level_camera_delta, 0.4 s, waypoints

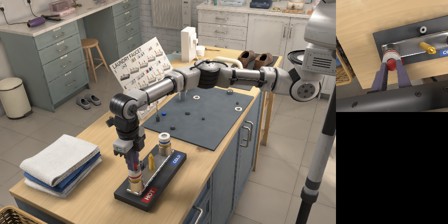R -149 685 765, 1 100 1, 47 -1 88, 19. Base. Camera 838, -3 54 84, 100 5 0

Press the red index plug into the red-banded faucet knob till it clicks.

R500505500500500500481 B500500500
